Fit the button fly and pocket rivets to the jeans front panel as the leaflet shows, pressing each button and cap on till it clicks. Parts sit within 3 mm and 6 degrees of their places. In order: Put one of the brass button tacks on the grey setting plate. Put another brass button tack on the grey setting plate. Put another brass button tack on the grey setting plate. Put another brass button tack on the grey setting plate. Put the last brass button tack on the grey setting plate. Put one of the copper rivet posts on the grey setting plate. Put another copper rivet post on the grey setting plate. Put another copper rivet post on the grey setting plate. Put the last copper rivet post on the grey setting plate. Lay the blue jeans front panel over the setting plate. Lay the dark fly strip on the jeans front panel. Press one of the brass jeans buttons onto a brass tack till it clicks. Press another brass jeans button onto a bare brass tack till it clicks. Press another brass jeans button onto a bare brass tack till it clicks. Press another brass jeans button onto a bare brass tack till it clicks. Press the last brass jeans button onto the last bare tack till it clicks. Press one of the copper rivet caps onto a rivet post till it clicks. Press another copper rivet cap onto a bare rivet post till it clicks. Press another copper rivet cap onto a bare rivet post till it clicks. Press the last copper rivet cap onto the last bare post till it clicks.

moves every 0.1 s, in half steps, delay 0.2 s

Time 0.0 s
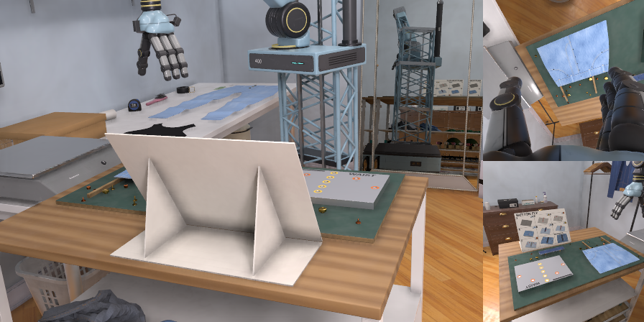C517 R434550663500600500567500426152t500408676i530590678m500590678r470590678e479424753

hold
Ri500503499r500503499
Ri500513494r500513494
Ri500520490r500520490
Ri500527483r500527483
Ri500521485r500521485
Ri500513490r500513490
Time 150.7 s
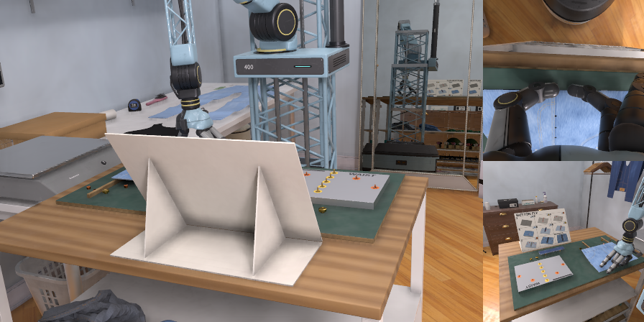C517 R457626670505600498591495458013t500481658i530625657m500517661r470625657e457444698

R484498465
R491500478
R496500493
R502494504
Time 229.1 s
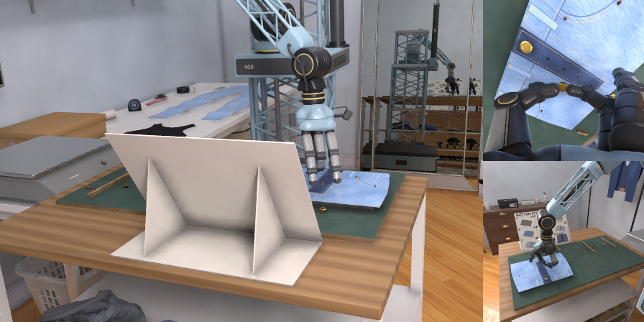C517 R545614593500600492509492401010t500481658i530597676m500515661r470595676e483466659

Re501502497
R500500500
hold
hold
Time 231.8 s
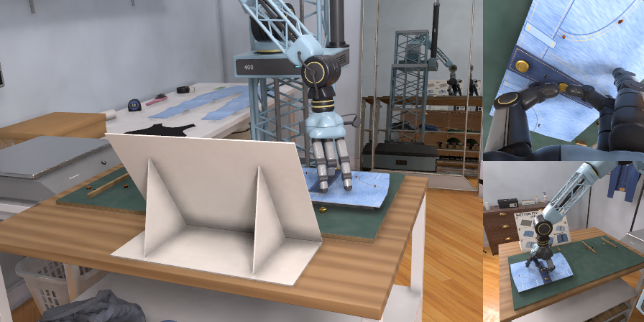C517 R549619593501600491509491401010t500481658i530597676m500515661r470595676e487470656

hold
hold
hold
hold
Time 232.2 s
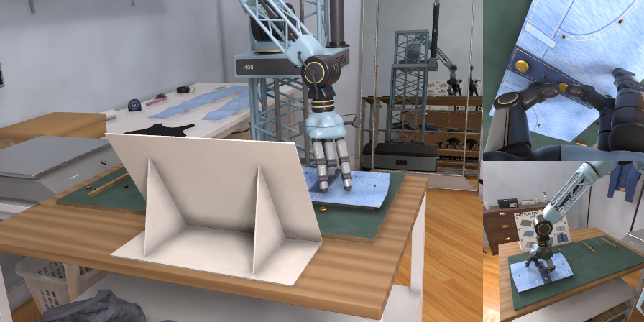C517 R549619593501600492509491401010t500481658i530597676m500515661r470595676e487469656

Rt500504498m500493496
Rt500501499m500498499
Rt500499500m500501500
hold
Rt500498500m500502500
Rt500497500i500509495m500504500r500510495
Rt500496500i500516490m500505499r500517491
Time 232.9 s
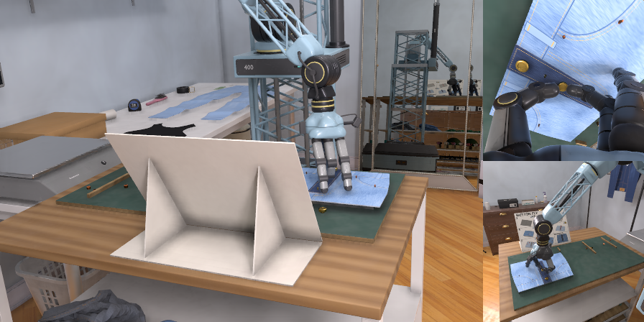C517 R549619593501600492509491401012t500480658i530597676m500516661r470595676e487469656

Rt500498500i500520487r500517490
Ri500516489r500516489
Ri500512491r500513490
Ri500507494r500510493
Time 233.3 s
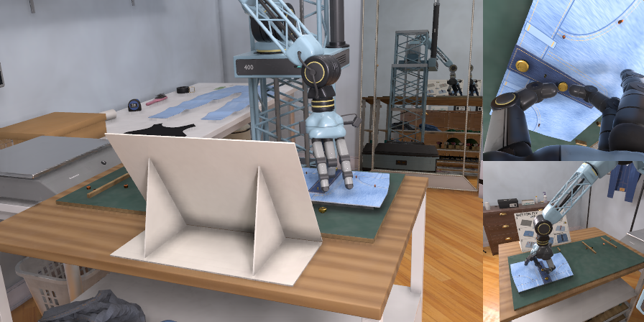C517 R549619593501600492509491401019t500477658i530614665m500520660r470611667e487469656

R500496500i500504496r500506495
R500494500i500503498
R500494500
Rr500501499
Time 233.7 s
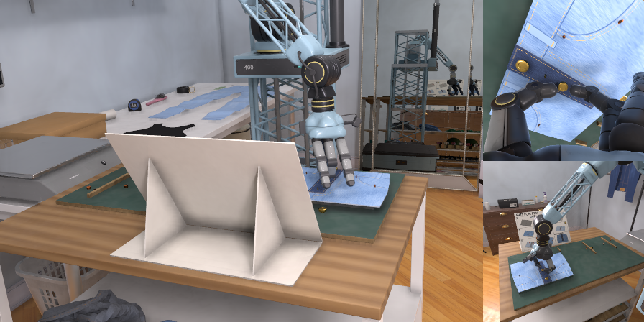C517 R549618593501600491509491401020t500477658i530623658m500521660r470623658e487469657

hold
hold
R498496501
R498492501
R501486502
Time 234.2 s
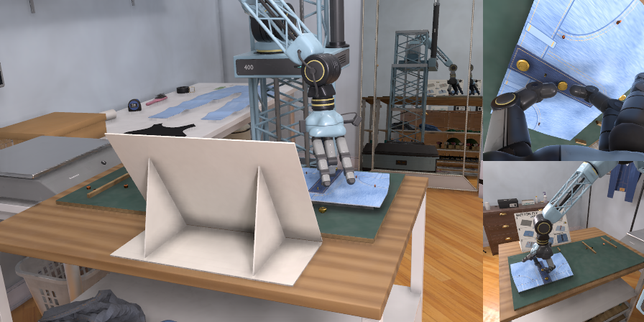C517 R549618593501600492509491401020t500477658i530625657m500521660r470624657e486468657

R499482498
R493474486498492501500
R484468470498480501500
R472474447498462501500e459528503
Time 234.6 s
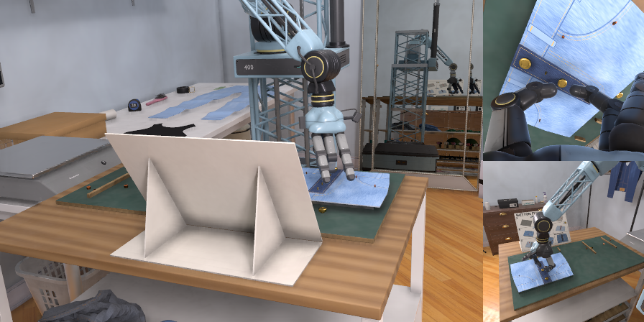C517 R549614592501600491511491401020t500477658i530625657m500521660r470624657e486466658

R462488427498448501500e446554497
R456498417497442499500
R456498417496442497500
R456500417496442497500
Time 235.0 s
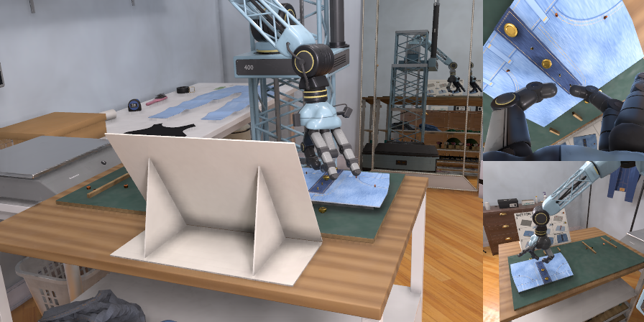C517 R542610579504599491544490411020t500477658i530625657m500521660r470624657e477475658

R456504417496442497500e468580485
R459512422497446499500e476580485
R468532438497456499500e490580481
R479548455496468500500
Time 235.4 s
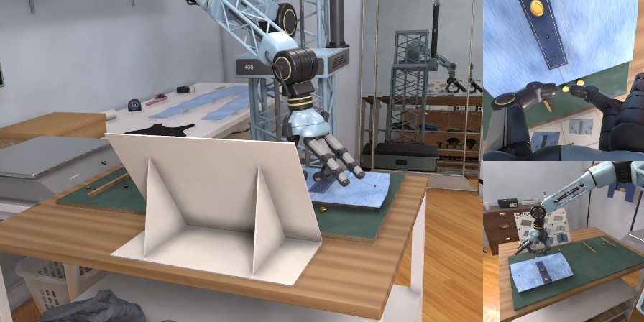C517 R533611562510599493576488436020t500477658i530625657m500521660r470624657e470492655

R490548476497484499500
R497532490
R499516498498500501500
hold
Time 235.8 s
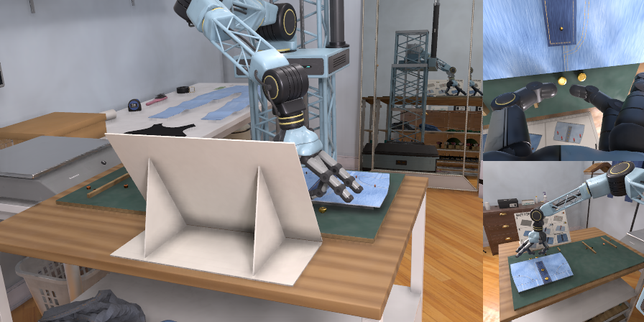C517 R530620556512599494584486448020t500477658i530625657m500521660r470624657e470503652

hold
hold
hold
hold
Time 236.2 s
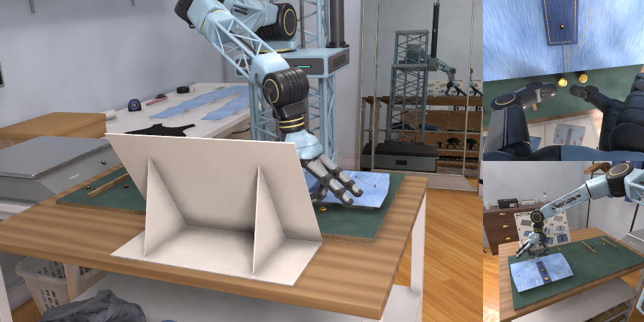C517 R530621556511599493584487448020t500477658i530625657m500521660r470624657e470502652

R500502500
R500508500
R502512499
R500512500
R500510500
R500510500
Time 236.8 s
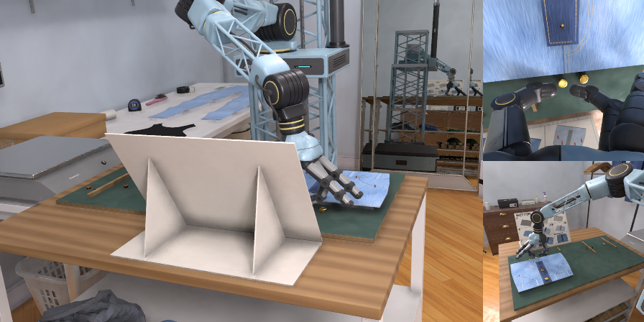C517 R531622555511599493584487448020t500477658i530625657m500521660r470624657e471504651

R500510500
R501510502
R501510502
R500508500
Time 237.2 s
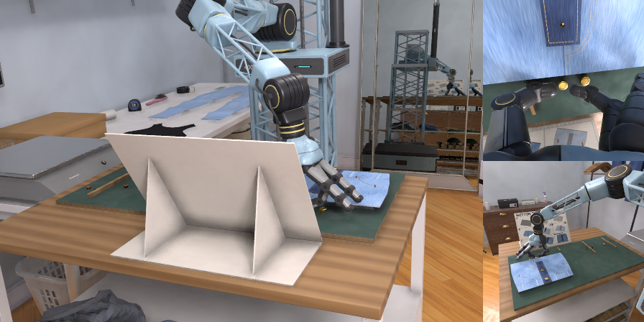C517 R530625555511599493584487448020t500477658i530625657m500521660r470624657e471505651

R500508500
R500508500
R500500500
hold
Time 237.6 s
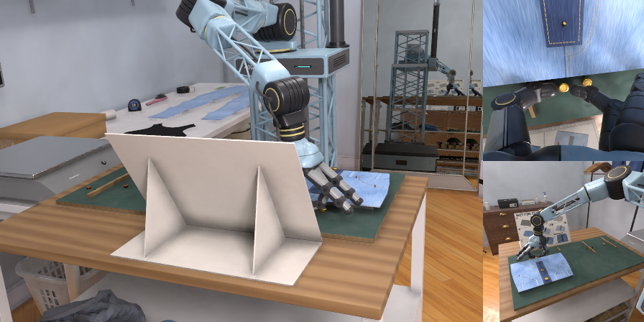C517 R530626555511599493584487448020t500478657i530625657m500521660r470624657e471505651

hold
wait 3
R500498500
R500494500
hold
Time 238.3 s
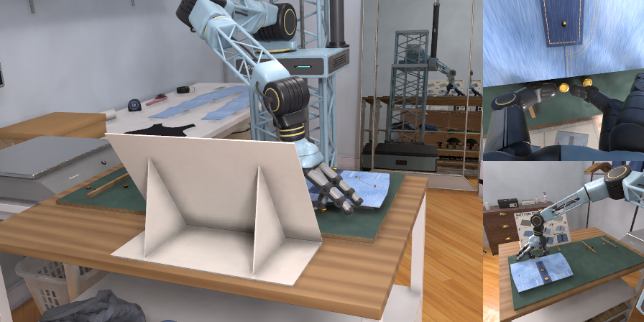C517 R530626555511599493584487448020t500477657i530625657m500521660r470624657e471505651

Rt500501500m500498500
Rt500505500m500495500
hold
Rt500504500m500495500
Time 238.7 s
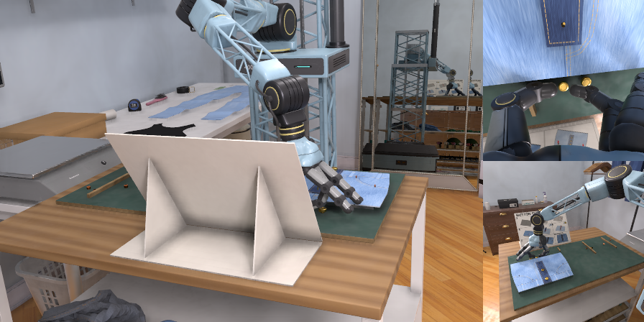C517 R530625555511599493584487448018t500478658i530625657m500520660r470624657e471505651

Rt500503500m500495500
Rt500499499m500499499
Rt500501498i500497502m500495497r500497503
Ri500495505r500495504
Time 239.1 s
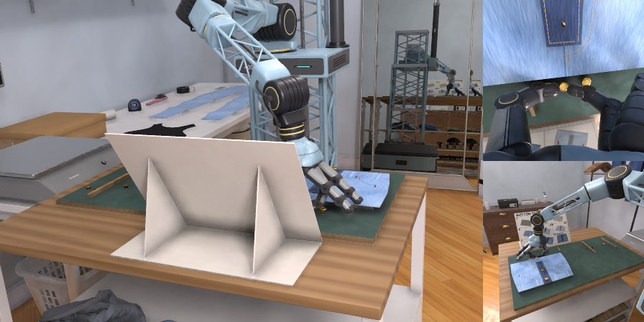C517 R530625555511599493584487448011t500481658i530625657m500516661r470624657e471505651

Rt500503499i500493506m500495498r500493506
R501492502t500504499i500492506m500494498r500492506
R501484502i500492506m500494497r500492506
R500476500t500505498i500492506m500492496r500492506
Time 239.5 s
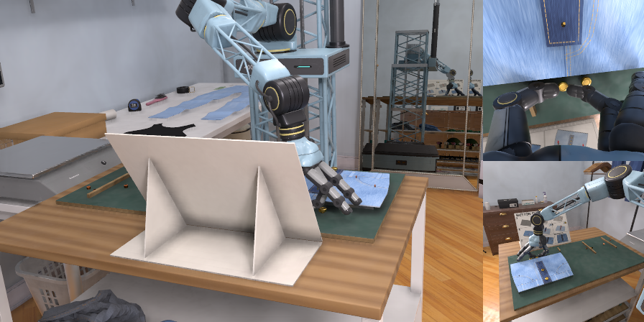C517 R530625555511599493584487448011t500481657i530619662m500515660r470619662e471504651

R500474500t500506497i500492505m500491495r500492505
R500482500i500492505m500490495r500492505
R500492500i500493504r500492505
Ri500492504r500492505
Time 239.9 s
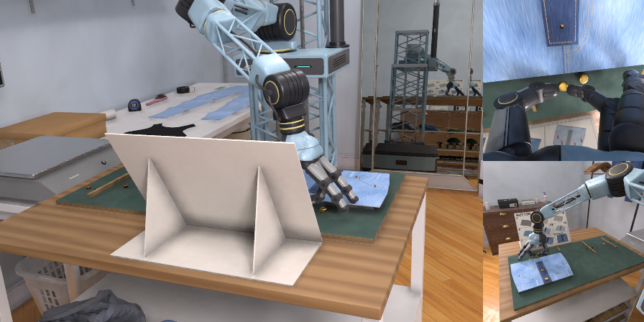C517 R531620555511599493584486448011t500481658i530608669m500515660r470608669e471501652

Ri500493504r500492504
R501496502i500494503
R504476507i500495502r500496502
R507456517
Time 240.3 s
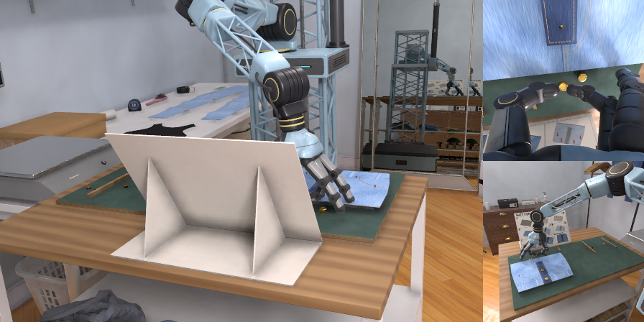C517 R531620555511599493584487448011t500481658i530600674m500515660r470599675e471501652

R520450546i500498501r500498501e483450523
R535462574e477444530
R548480597e484436531
R555492609e492438527
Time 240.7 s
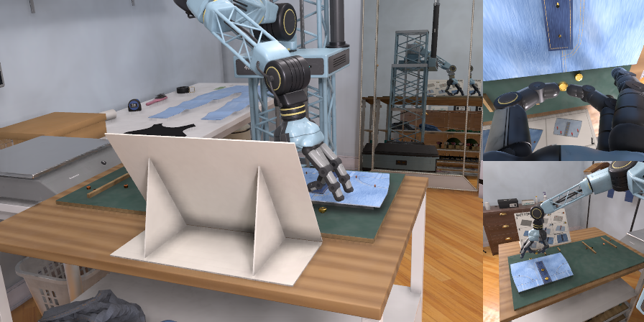C517 R533612562511599493584486448011t500481658i530595676m500515660r470596676e468492656

R557498617e497442524
R553502614e502448521
R547508598501500497500e507460514
R538514577e508476507
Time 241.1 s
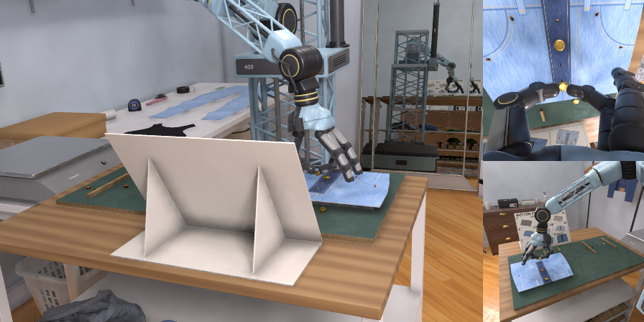C517 R544610584511599492584486448011t500481658i530595676m500515660r470595676e468479661

R524518551
R513522529
R506516511
R504510503
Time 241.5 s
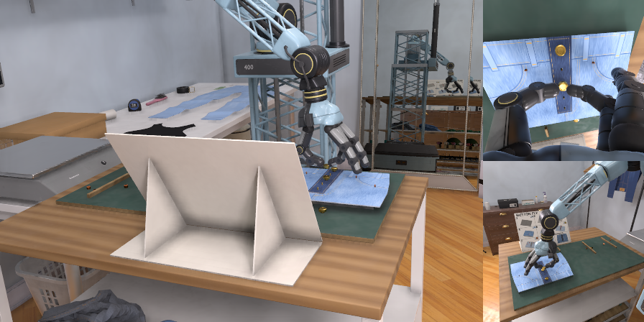C517 R551613599512599492584485447011t500481658i530595676m500515660r470595676e470475662

hold
hold
hold
hold
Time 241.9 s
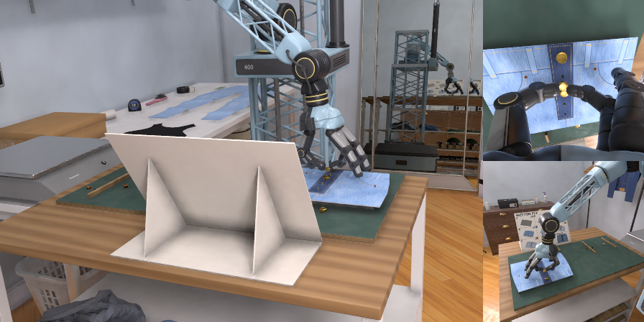C517 R551615599512599492584486448011t500481658i530595676m500515660r470595676e470476661

hold
R502500504
R504502507
R505502509
R506502511
R505502509
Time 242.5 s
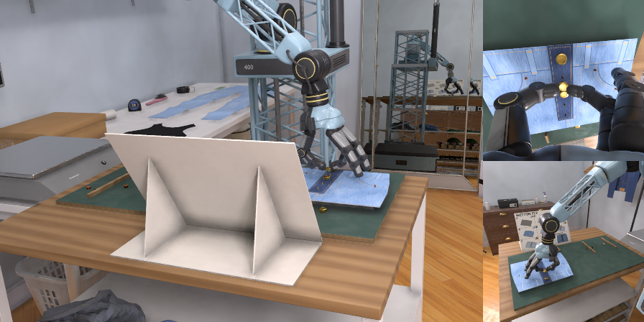C517 R552616600512599492584486448011t500481658i530595676m500515660r470595676e470475661

R503504505
R501506502
R500508500
R500506500
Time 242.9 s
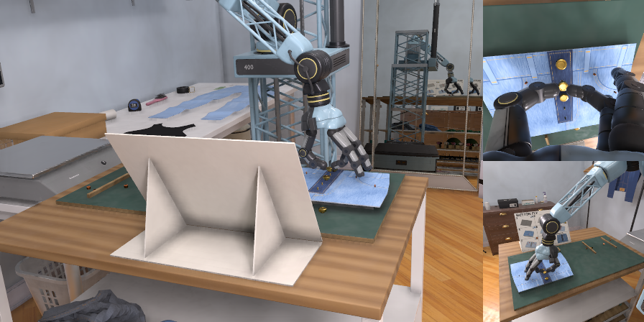C517 R553616602512599492584486448011t500481658i530595676m500515660r470595676e471475661

R498504501
R498504501
R500504500
R500500500
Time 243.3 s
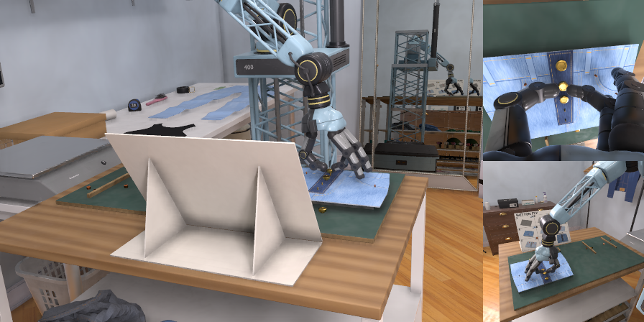C517 R553617602512599492584486448011t500481658i530595676m500515660r470595676e471476660

hold
hold
hold
hold
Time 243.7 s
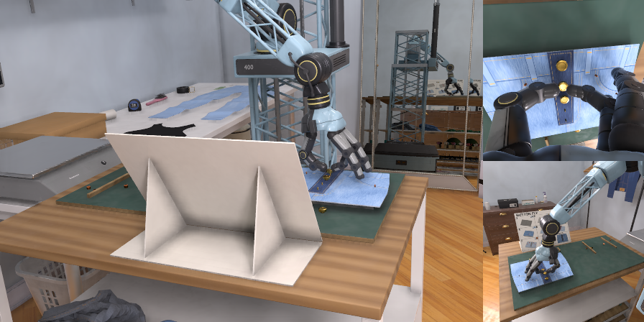C517 R553617602512599492584486448011t500481658i530595676m500515660r470595676e471476660

hold
hold
R500498500
R500496500
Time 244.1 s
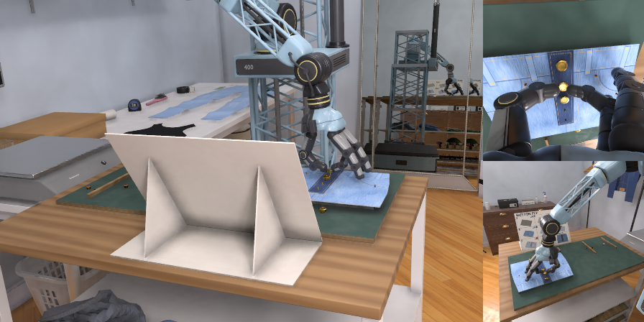C517 R553617602512599492584486448011t500481658i530595676m500515660r470595676e471476660

hold
hold
R499500498
R499502498
hold
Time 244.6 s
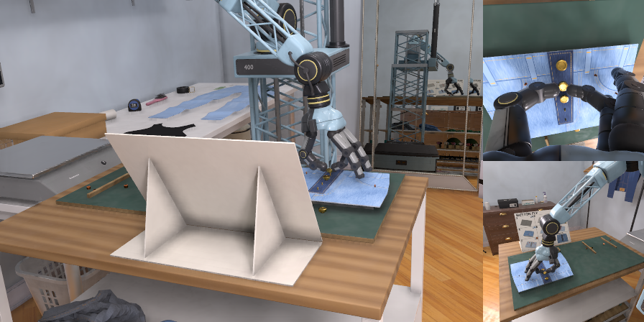C517 R553617602512599492584486448011t500481658i530595676m500515660r470595676e471475660

R500504500
R500504500
R498506501
R500498500
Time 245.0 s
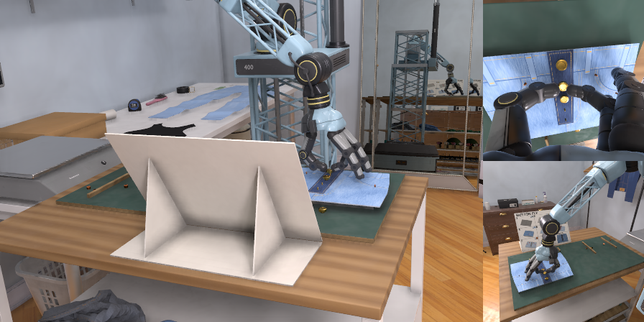C517 R553617602512599492584486448011t500481658i530595676m500515660r470595676e472476660

hold
hold
hold
hold
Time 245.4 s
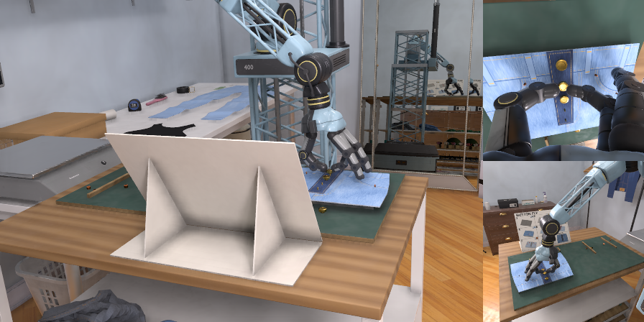C517 R553617602512599492584486448011t500481658i530595676m500515660r470595676e472475660

hold
R498496501
R498490501
R496488497
R496490493501498502500
R495494491m500489494r500499500
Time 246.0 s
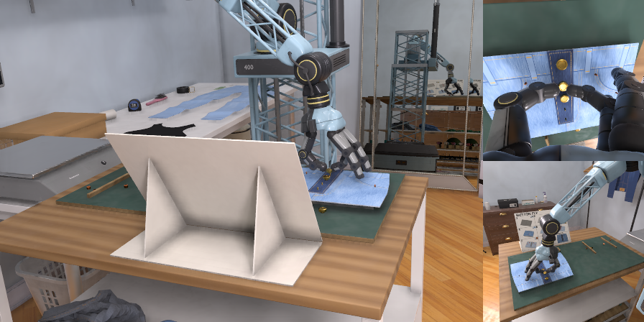C517 R553616602512599492584485448011t500481658i530595676m500515660r470595676e471474661

R496498493500500500500
R495498496
R496500497
R499500498
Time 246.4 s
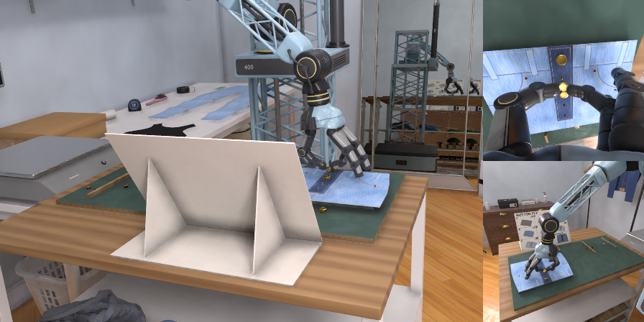C517 R552615600512599493584486448010t500481658i530595676m500515660r470594676e471475661

hold
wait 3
R501500502
R503502505
R505504509
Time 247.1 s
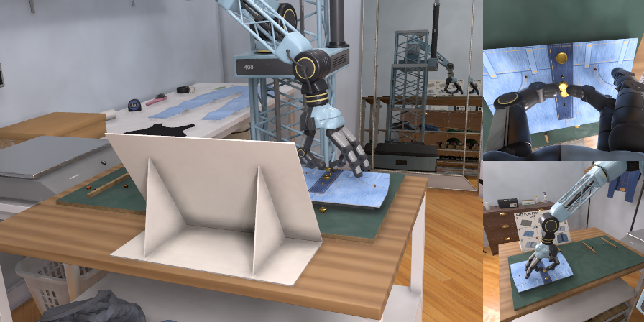C517 R551615600512599492584486448010t500481658i530595676m500515660r470594676e471475661

R506504511
R505504509
R502506504
R501506502
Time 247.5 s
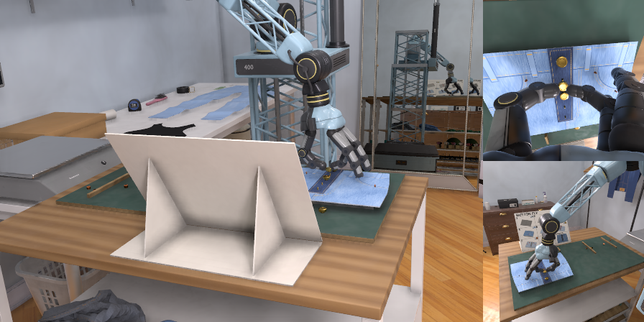C517 R552616601512599492584486448010t500481658i530595676m500515660r470594676e472474661

R500506500
R500504500
R500504500
R500504500
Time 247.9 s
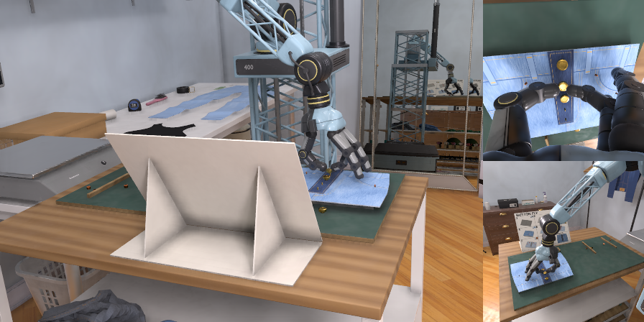C517 R553617602512599492584486448010t500481658i530595676m500515660r470594676e472475660

R500500500
hold
hold
hold
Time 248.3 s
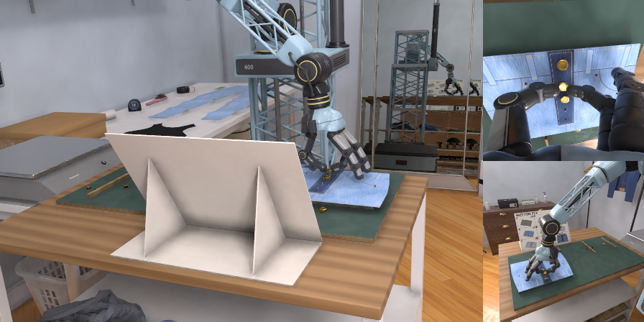C517 R552617602512599492584486448011t500481658i530595676m500515660r470594676e472475660

hold
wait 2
R500494500
R500490500
R498488496
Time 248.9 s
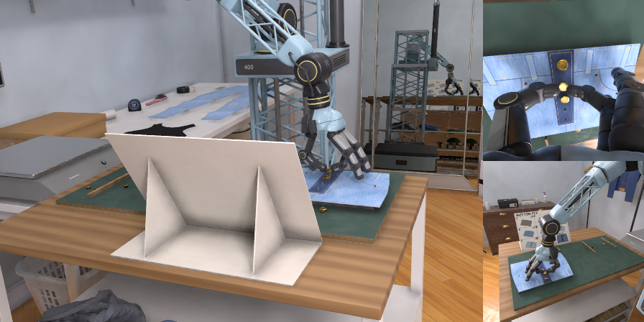C517 R553617602512599492584486448010t500481658i530595676m500515660r470594676e472475660

R495490494
R494494492
R495498494
R497500495
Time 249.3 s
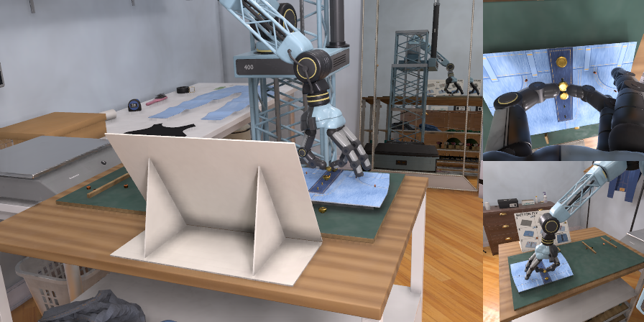C517 R552615601512599492584486448010t500481658i530595676m500515660r470594676e472474661

R497500495
hold
hold
hold
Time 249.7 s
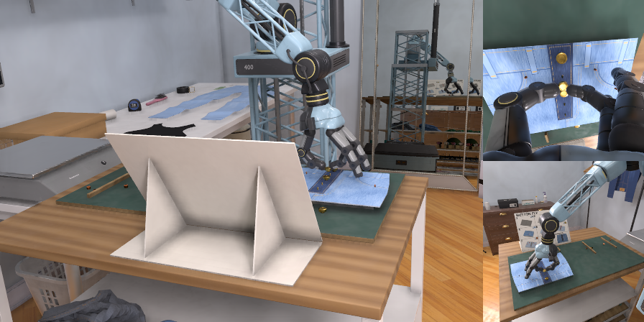C517 R551615600512599492584486448010t500481658i530595676m500515660r470594676e472474661

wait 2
R501500502
R503502505
R505504509
R506504511
R506504511
R503504505
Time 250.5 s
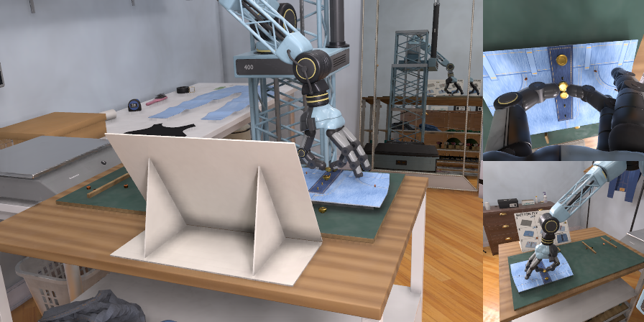C517 R552616601512599493584486448010t500481658i530595676m500515660r470594676e472474661

R501506502
R500506500
R501504502
R500504500
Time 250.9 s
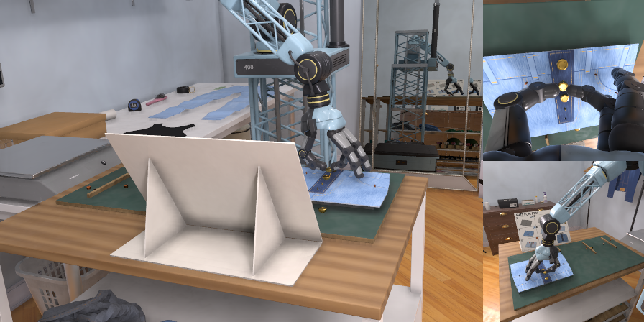C517 R552617602512599492584486448010t500481658i530595676m500515660r470594676e473474660

R500504500
R500500500
hold
hold
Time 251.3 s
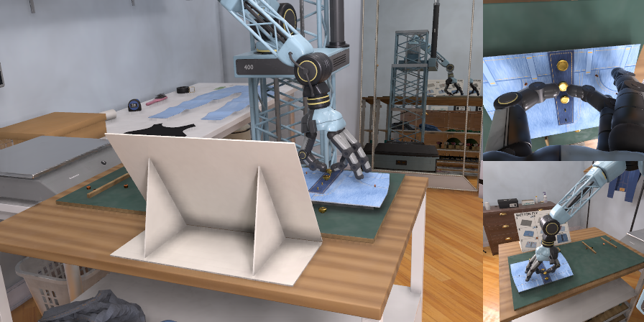C517 R553617602512599492584486448011t500481658i530595676m500515660r470594676e473474660

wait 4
R500496500
R500490500
R498488496
R494488492
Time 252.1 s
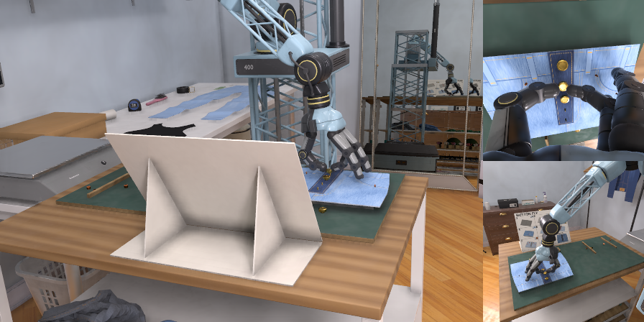C517 R553617602512599492584486448010t500481658i530595676m500515660r470594676e473474661

R494494489
R495496491
R497500495
R496500497
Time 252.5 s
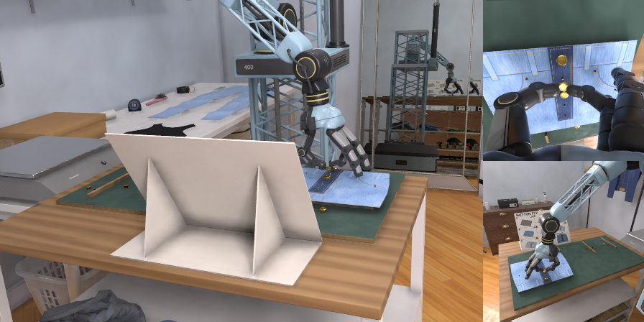C517 R552615600512599492584486448010t500481658i530595676m500515660r470594676e472473661

R497500499
hold
hold
hold
hold
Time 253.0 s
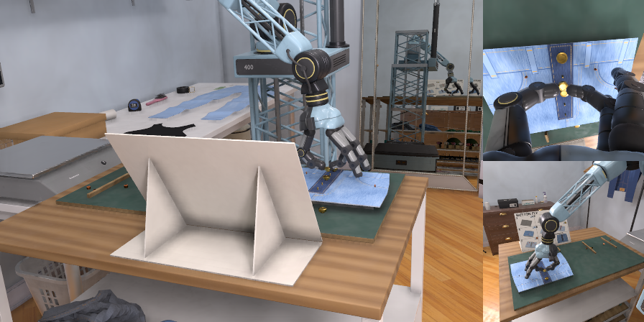C517 R551615600512599492584486448010t500481658i530595676m500515660r470594676e472474661

R501500502
R503502505
R506504508
R507504510
R507504510
R504504507
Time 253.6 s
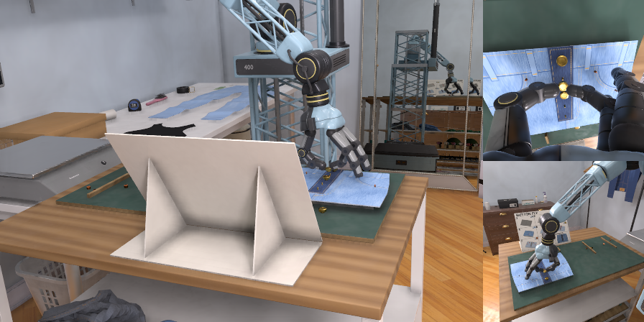C517 R552616601512599493584486448010t500481658i530595676m500515660r470594676e473473661

R501506502
R500506500
R500506500
R500504500
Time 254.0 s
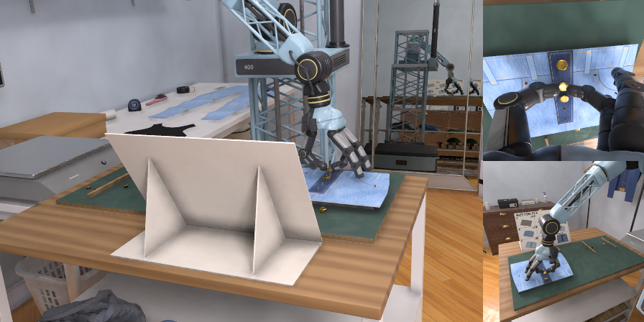C517 R553617602512599492584486448010t500481658i530595676m500515660r470594676e473473660

R500504500
R500506500
hold
R498504501
